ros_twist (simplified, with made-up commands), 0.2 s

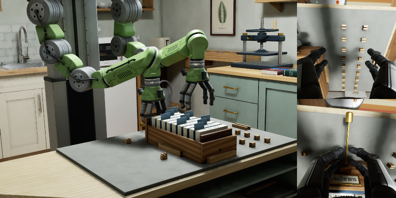R 475 54 62, 6 0 -100, -9 100 0, 13, tips 18 -14 146, 18 14 146, -18 14 147, -18 -14 146. L 514 241 121, 0 0 -100, 0 100 0, 105, tips 18 61 147, 18 -60 147, -18 -60 147, -18 61 147. Base. Camera 1691 -815 446, -81 56 -19, 57 82 -3

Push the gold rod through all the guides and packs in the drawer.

right_twist: {linear: {x: -0.102, y: 0.001, z: 0.040}, angular: {x: 0.03, y: -0.18, z: -0.06}}
right_gripper: {position: 0.005}
right_thumb: {thumb_x: 0.000, thumb_y: 0.027, thumb_z: -0.001}
right_index: {index_x: 0.000, index_y: -0.019, index_z: 0.000}
right_middle: {middle_x: 0.000, middle_y: -0.031, middle_z: 0.000}
right_ring: {ring_x: 0.000, ring_y: 0.017, ring_z: 0.000}
left_twist: {linear: {x: 0.000, y: 0.000, z: 0.000}, angular: {x: 0.00, y: 0.00, z: 0.00}}
left_gripper: {position: 0.106}
left_thumb: {thumb_x: 0.000, thumb_y: 0.000, thumb_z: 0.000}
left_index: {index_x: 0.000, index_y: 0.000, index_z: 0.000}
left_middle: {middle_x: 0.000, middle_y: 0.000, middle_z: 0.000}
left_ring: {ring_x: 0.000, ring_y: 0.000, ring_z: 0.000}
cmd_vel: {linear: {x: 0.000, y: 0.000}, angular: {z: 0.00}}
